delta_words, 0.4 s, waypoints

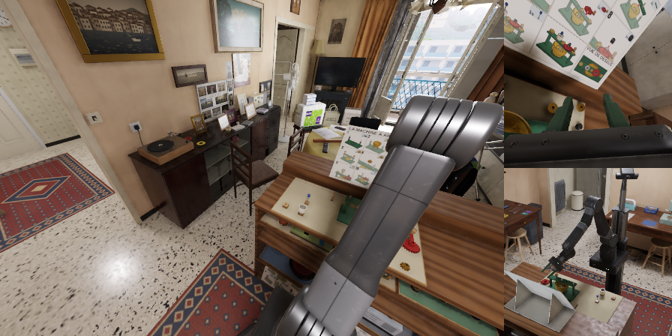R 638 505 522, 74 49 46, 65 -69 -32, 46. Base. Camera 687, 0 57 82, 100 0 0

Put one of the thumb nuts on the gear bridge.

R right 27 down 18 away 5 tipnear 4 ccw 21 tipleft 3 B500500500
